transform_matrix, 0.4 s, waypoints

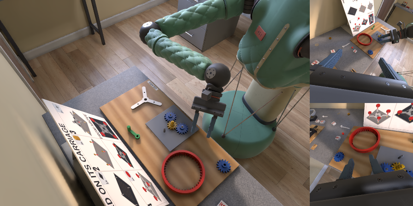R 631 288 83, 50 57 -64, 75 -66 0, 45. L 523 605 251, 62 -53 -57, -65 -76 0, 110. Camera 913 570 757, -21 -55 -81, -93 36 -1
right matrix: 0.421 0.754 0.504 0.631 0.489 -0.657 0.575 0.288 0.764 0.004 -0.645 0.083; gripper: 0.045
left matrix: 0.436 -0.652 0.621 0.523 -0.374 -0.759 -0.533 0.605 0.818 0.001 -0.575 0.251; gripper: 0.110

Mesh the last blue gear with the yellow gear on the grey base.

right matrix: 0.341 0.861 0.378 0.585 0.576 -0.509 0.640 0.396 0.743 0.000 -0.669 0.078; gripper: 0.054
left matrix: 0.435 -0.651 0.622 0.523 -0.374 -0.759 -0.533 0.605 0.819 -0.001 -0.574 0.251
